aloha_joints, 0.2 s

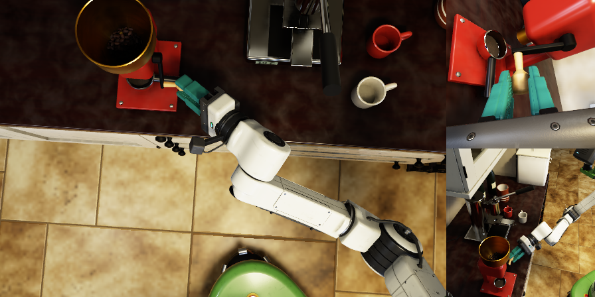R joints -51 34 -60 91 2 -42 140, 348 720 1004, -11 94 -33, 32 35 88, 24. Torso joints 478. Camera 280 518 1891, 5 6 -100, 75 -66 0
[-0.893, 0.599, -1.052, 1.593, 0.033, -0.727, 2.451, 0.25, 0.478]

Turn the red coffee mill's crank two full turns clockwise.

[-0.893, 0.589, -1.047, 1.707, 0.015, -0.806, 2.452, 0.00, 0.478]
